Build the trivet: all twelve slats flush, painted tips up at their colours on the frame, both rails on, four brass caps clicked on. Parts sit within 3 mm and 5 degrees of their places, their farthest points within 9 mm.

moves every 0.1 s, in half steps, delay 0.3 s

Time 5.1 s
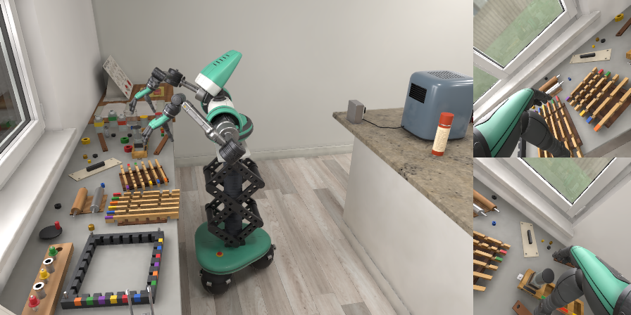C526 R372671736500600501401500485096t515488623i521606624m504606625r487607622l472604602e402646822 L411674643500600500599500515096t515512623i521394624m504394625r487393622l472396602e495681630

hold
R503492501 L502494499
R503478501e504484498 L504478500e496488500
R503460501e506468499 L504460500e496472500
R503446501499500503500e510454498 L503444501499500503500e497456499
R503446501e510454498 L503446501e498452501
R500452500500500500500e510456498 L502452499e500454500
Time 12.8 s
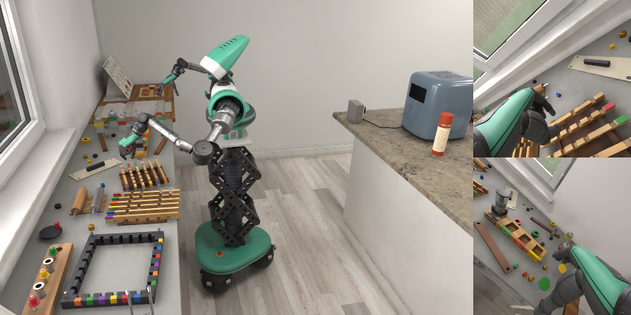C526 R390679837500600500405500469096t515488623i521606624m504606625r487607622l472604602e479661886 L365707668500600501592500538009t515470624i516436625m506456575r490460566l478461560e460690644

Re496504502
hold
hold
hold
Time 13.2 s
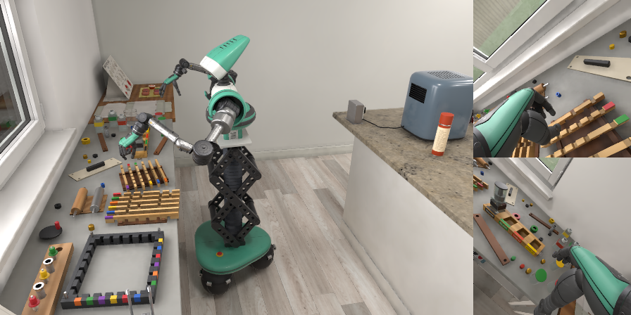C526 R392681844500600500405500467096t515488623i521606624m504606625r487607622l472604602e486663885 L365707668500600501592500538009t515470624i516436625m506456575r490460566l478461560e460690644

L501522502
L499546503
L499564503
L499568503498500501500
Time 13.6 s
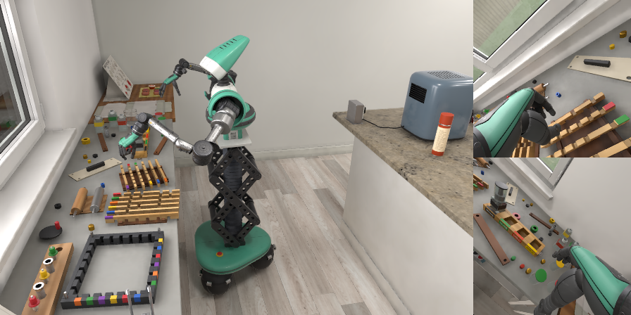C526 R391681844500600500405500467096t515488623i521606624m504606625r487607622l472604602e486663885 L365707668500600501592500538009t515470624i516436625m506456575r490460566l478461560e460690643

L499566503e518512500
L499554503
L501532502
R501500502
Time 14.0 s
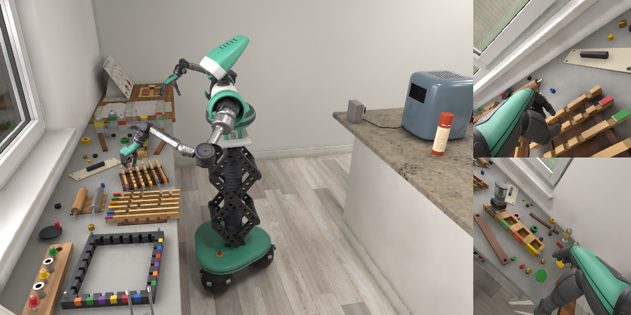C526 R391681844500600500405500467096t515488623i521606624m504606625r487607622l472604602e486663885 L365720669500600500592500538009t515470624i516436625m506456575r490460566l478461560e463693644

hold
hold
hold
L500500500500502500500
L500506500
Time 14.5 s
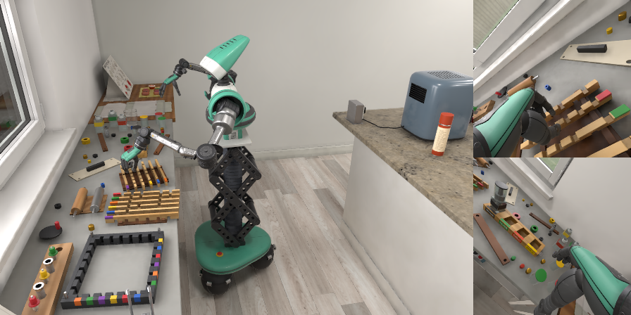C526 R391681844500600500405500467096t515488623i521606624m504606625r487607622l472604602e486663885 L365726669500600500592500538009t515470624i516436625m506456575r490460566l478461560e465695644

L500516500500502500500
L501522502500502500500
L501522502
L500520500
L502520499
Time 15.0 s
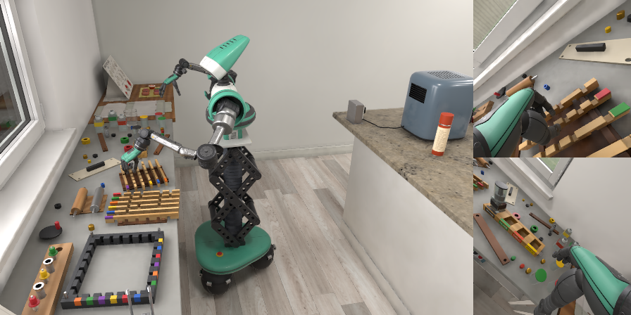C526 R391681844500600500405500467096t515488623i521606624m504606625r487607622l472604602e486663885 L365728669500600500593500537009t515470624i516436625m506456575r490460566l478461560e465695644

L500516500
hold
L500500500
hold
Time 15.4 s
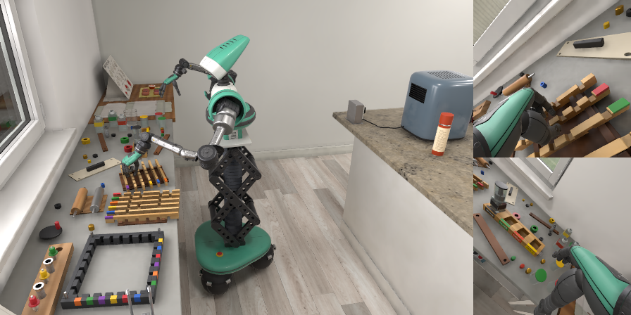C526 R391681844500600500405500467096t515488623i521606624m504606625r487607622l472604602e486663885 L365732669500600500593500537009t515470624i516436625m506456575r490460566l478461560e466696645

hold
hold
hold
Lt500498500i500501500
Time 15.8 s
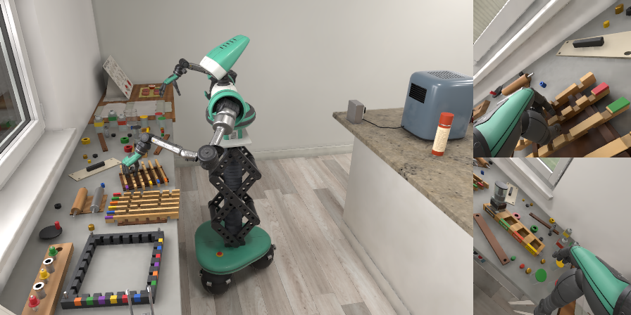C526 R391681844500600500405500467096t515488623i521606624m504606625r487607622l472604602e486663885 L365733670500600500593500537009t515470624i516436625m506456575r490460566l478461560e466696645

Lt500496500i500503500
Lt500496500
Lt500496500i500503500
Lt500497500i500503500
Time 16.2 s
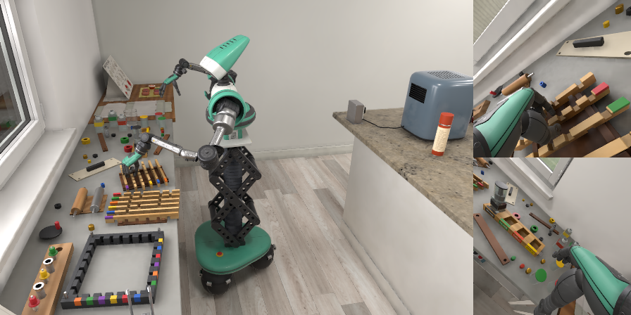C526 R391681844500600500405500467096t515488623i521606624m504606625r487607622l472604602e486663885 L365733670500600500593500537007t515469624i516437625m506456575r490460566l478461560e466696645

Lt500497500i500503500
Lt500501500i500504500
Lt500498500i500501500
Lt500493498i501504498m500500498r500500499l501500498
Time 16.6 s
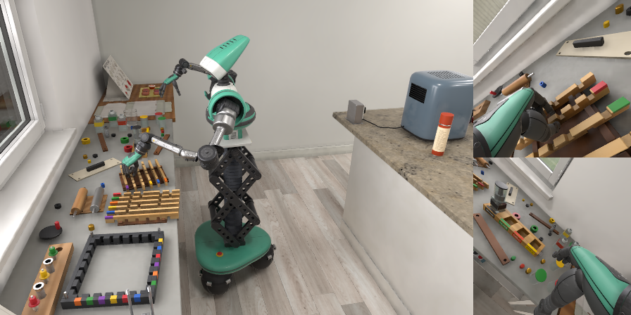C526 R391681844500600500405500467096t515488623i521606624m504606625r487607622l472604602e486663885 L365733670500600500593500537002t515465624i516441625m506456575r490460566l478461560e466696645

Lt501489496i501507497m500500497r500500497l501500497
Lt501491497m500500497
L500500500i501508498m500500497r500500497l501500497
Lm500500497r500500497
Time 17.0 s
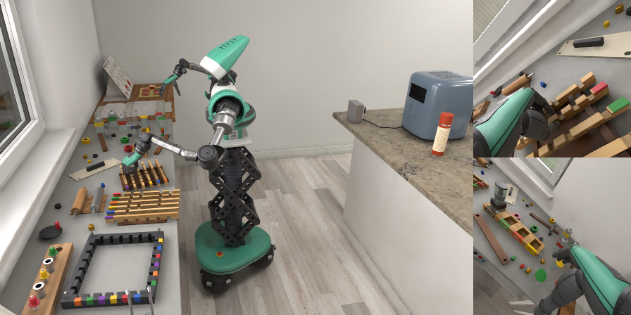C526 R391681844500600500405500467096t515488623i521606624m504606625r487607622l472604602e486663885 L365733669500600500593500537000t515464624i516442625m506456574r490460565l479461559e466696645

Lm500500497r500500497l500500498
L500498500t500491498m500500497r500500497l500500498
L500486500
L500470500m500500497r500499497l500499498
L500450500
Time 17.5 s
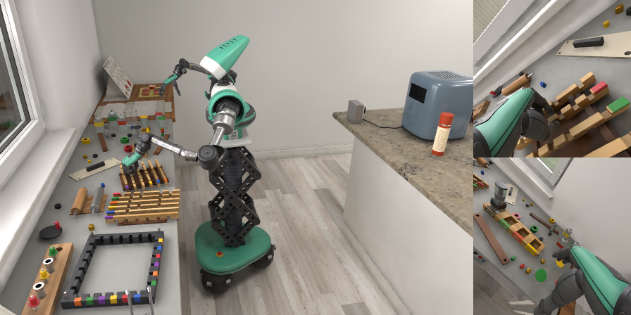C526 R391681844500600500405500467096t515488623i521606624m504606625r487607622l472604602e486663885 L365733670500600500593500537000t515464624i516442625m506456569r491460561l479461555e466696645

L504434498500502500500t501491497m500500497l500499498
L512408488500512500500m500500497r499499499
L528392474502524499500
L548402451502542499500
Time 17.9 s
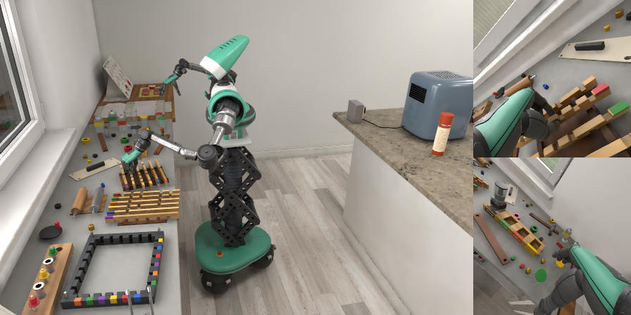C526 R391681844500600500405500467096t515488623i521606624m504606625r487607622l472604602e486663885 L365727669500600500593500537000t515464624i516442625m506456566r491459558l479460553e465695644

L564428435501558497500r500499499l500499499
L573456424499566498500
L571474425502566499500
L560488439502556499500e582388477
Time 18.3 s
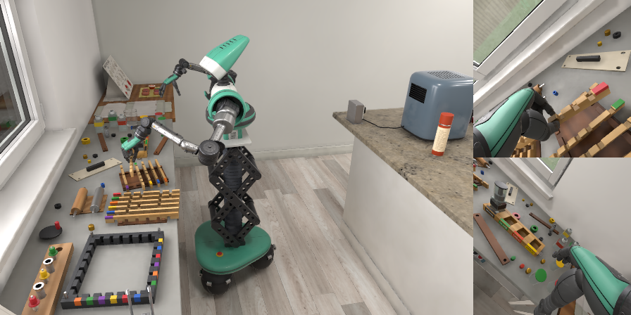C526 R391681845500600500405500467096t515488623i521606624m504606625r487607622l472604602e486663885 L372706662500600500599500515000t515464624i516442625m507455563r490459557l479459552e475682635

Re498500501 L543494455500544500500e557360491
L529496467500532500500
L517496479
L507500490503504501500
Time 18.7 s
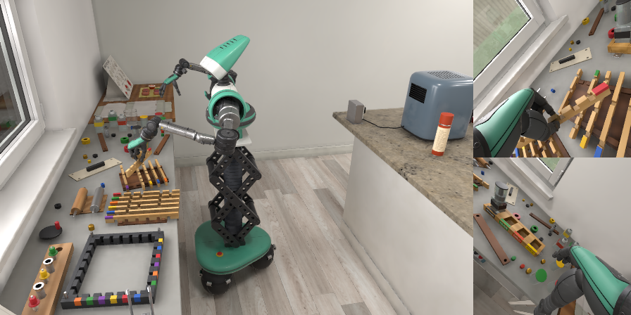C526 R392681844500600500405500467096t515488623i521606624m504606625r487607622l472604602e486663885 L385701649500600500597500476000t515464624i516442625m507455563r490458556l478458551e489666631

hold
hold
hold
B499503499
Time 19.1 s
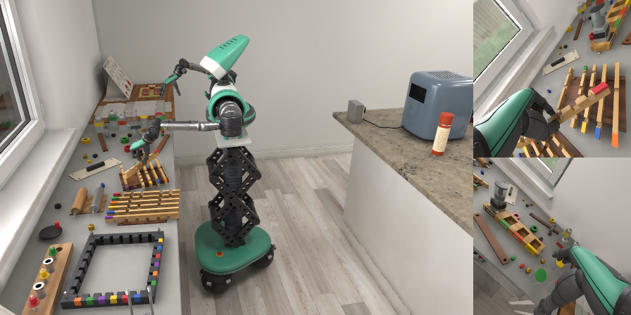C526 R391681845500600500405500467096t515488623i521606624m504606625r487607622l472604602e486663885 L388701645500600500593500463000t515464624i516442625m507455563r490458556l478458551e494650631

B499507498
B498512496
B497516494
B496521493
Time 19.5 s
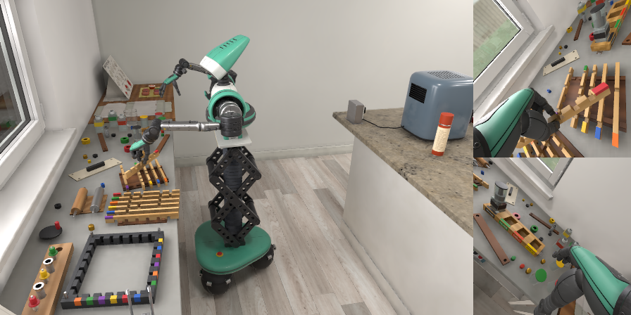C526 R391681844500600500405500467096t515488623i521606624m504606625r487607622l472604602e486663884 L388701644500600500593500463000t515464624i516442625m507455563r490458556l478458551e494650631

B496525491
B495529490
B494532488
B494536488
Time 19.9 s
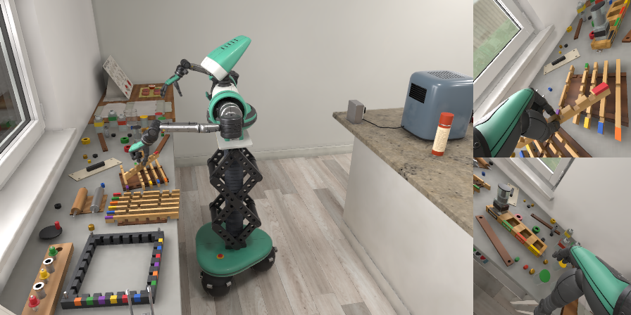C526 R395681840500600500405500469096t515488623i521606624m504606625r487607622l472604602e490663878 L389701640500600500592500461000t515464624i516442625m507455563r490458556l478458551e494650624

B494539486
B493543485
B492546484
R501498497 B492548484
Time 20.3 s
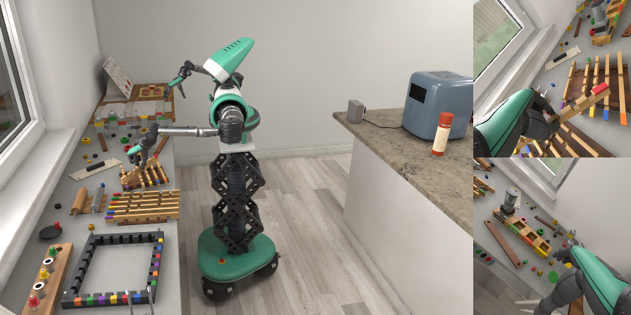C526 R402681830500600500404500472096t515488623i521606624m504606625r487607622l472604602e498663865 L389701630500600500591500458000t515464624i516442625m507455563r490458556l478458551e494650611

B492550483
B491552482
B491554481
B491555481
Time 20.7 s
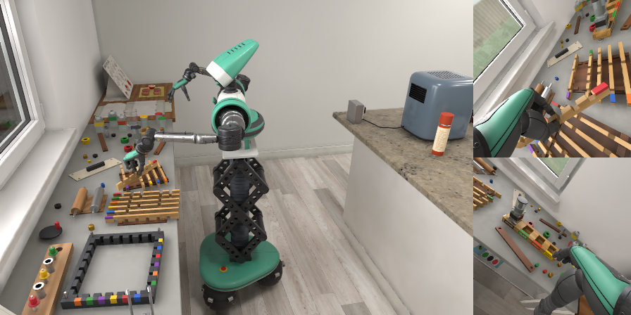C526 R411681815500600500403500476096t515488623i521606624m504606625r487607622l472604602e509663846 L389701616500600500589500454000t515464624i516442625m507455563r490458556l478458551e493650593

B491556480
B491556480
B491556480
B491555481
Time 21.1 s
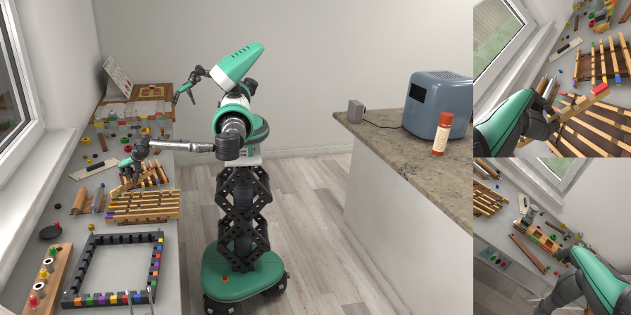C526 R421681797500600500402500482096t515488623i521606624m504606625r487607622l472604602e520663823 L388701600500600500586500449000t515464624i516442625m507455563r490458556l478458551e491650571

B491555481
B491554482
B491553482
B491550482
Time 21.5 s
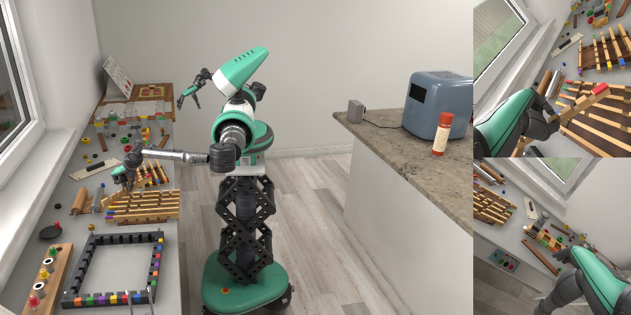C526 R430681778500600500401500487096t515488623i521606624m504606625r487607622l472604602e531663798 L386701583500600500583500445000t515464624i516442625m507455563r490458556l478458551e487650548

Lt502492497m500499499r500499500 B492548483
B492546484
B493544485
B493540486
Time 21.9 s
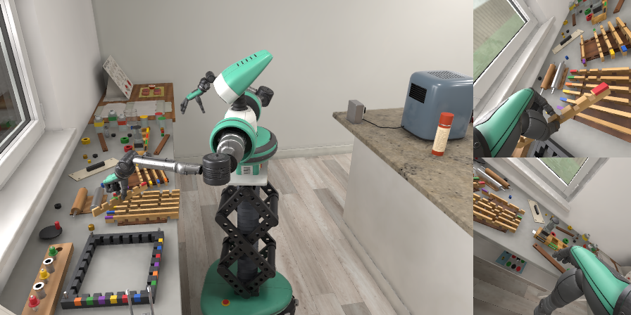C526 R438681759500600500400500493096t515488623i521606624m504606625r487607622l472604602e540663774 L384701567500600500580500440000t515464624i516442625m507455563r490458556l478458551e482650527

B494537487
B494533488
B495529490
B495525492
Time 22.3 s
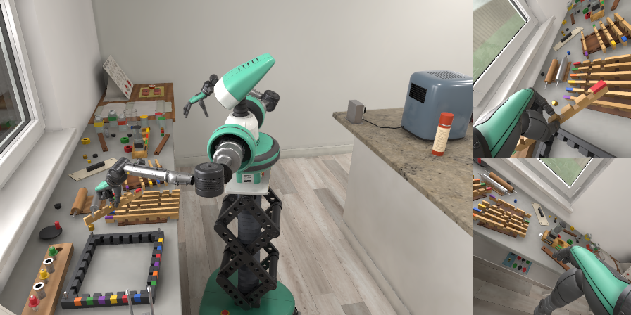C526 R444681743500600500400500497096t515488623i521606624m504606625r487607622l472604602e546663754 L381701554500600500577500437000t516464624i516442625m507454562r490457556l478458551e478650509

B496521493
B497517494
B498513495
B499508497
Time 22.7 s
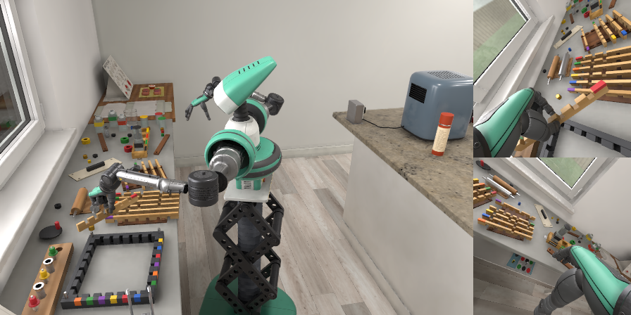C526 R448681732500600500400500500096t515488623i521606624m504606625r487607622l472604602e550663740 L379701545500600501575500434000t516464624i516442625m507454562r490457556l478458551e474650497

B499504499
hold
hold
hold
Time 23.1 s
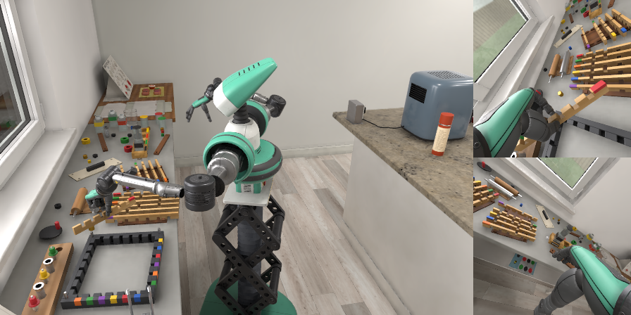C526 R449681727500600500400500502096t515488623i521606624m504606625r487607622l472604602e552663733 L378701541500600501574501433000t516464624i516442625m507454562r490457556l478458551e472650492

hold
hold
L513500476500520500500
L528500452500540500500
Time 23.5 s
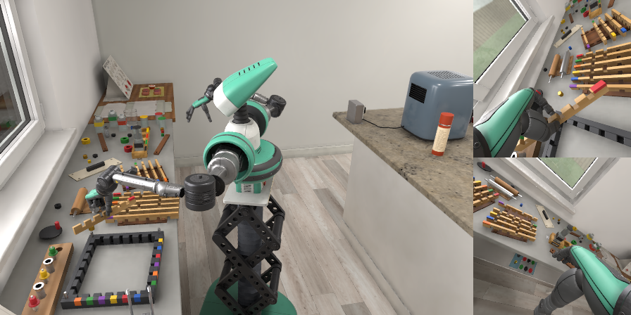C526 R449681728500600500400500502096t515488623i521606624m504606625r487607622l472604602e552663733 L378701541500600500574500433000t516464624i516442625m507454562r490457556l478458551e472650492

L538498431500554500500
L544502424500562500500
L546518419499568498500
L543536422499566498500
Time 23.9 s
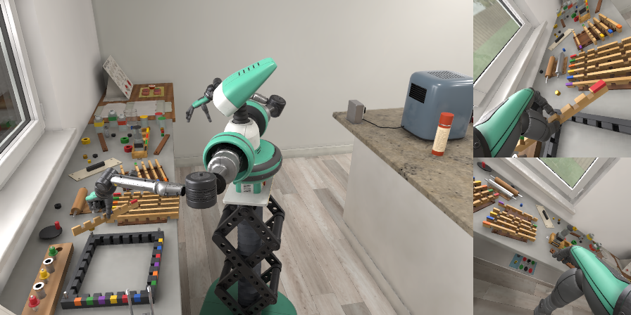C526 R449681727500600500400500502096t515488623i521606624m504606625r487607622l472604602e552663733 L380701536500600500565500424000t516464624i516442625m507454562r490457556l478458551e474647492

L536562439501552497500
L524580458499536498500
L514584478499520498500
L507572492499508498500
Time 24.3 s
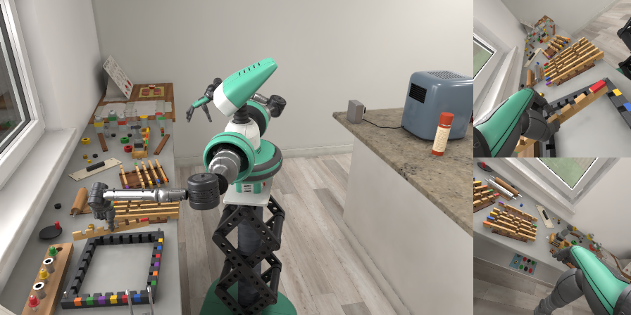C526 R449681727500600500400500502096t515488623i521606624m504606625r487607622l472604602e552663733 L389705520499600500524500403000t516464624i516442625m507454562r490457556l478458551e475649491

L502544499
L500516500
hold
hold
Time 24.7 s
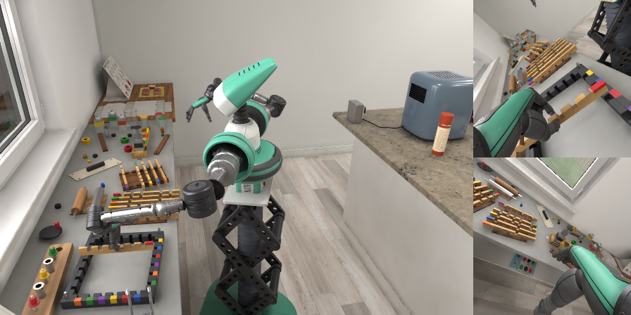C526 R449681727500600500400500502096t515488623i521606624m504606625r487607622l472604602e552663733 L393721514500600501507501400000t516464624i516442625m507454562r490457556l478458551e472656491

hold
L501502497504502500500t500492498
L503506496510504502500
L505508496513504505500
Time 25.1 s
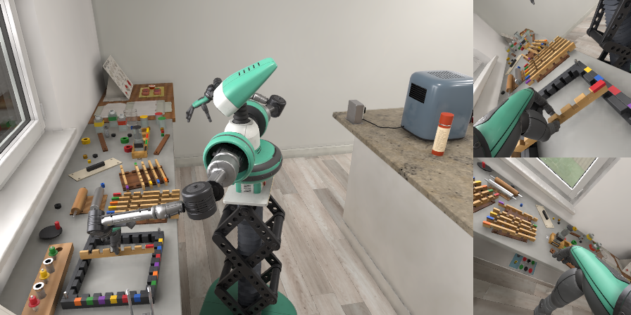C526 R449681727500600500400500502096t515488623i521606624m504606625r487607622l472604602e552663733 L393723514500600500507500400000t516464624i516442625m507454562r490457556l478458551e472657491

L505508496513504505500
L502508495510502502500
L501508497507502501500
L502508499
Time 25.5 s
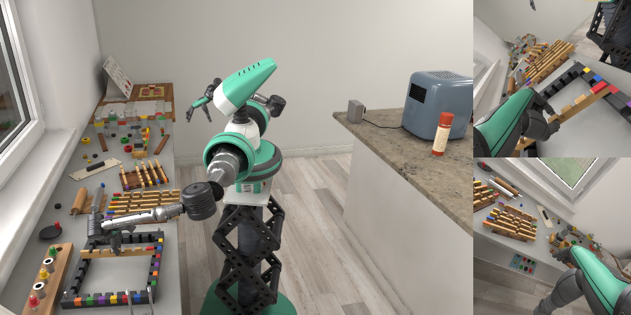C526 R449681727500600500400500502096t515488623i521606624m504606625r487607622l472604602e552663733 L393724514498600506505506400001t515464624i516442625m507454562r490457556l478458551e472657491

L503508501
L500508500
L500508500
L500506500
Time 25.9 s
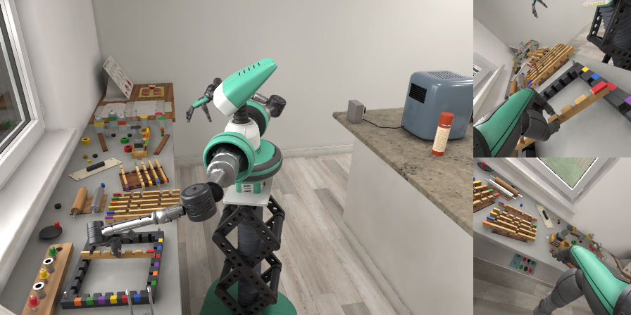C526 R449681727500600500400500502096t515488623i521606624m504606625r487607622l472604602e552663733 L394726514497599512504512401001t515464624i516442625m507454562r490457556l478458551e471658491

hold
hold
hold
L500500500
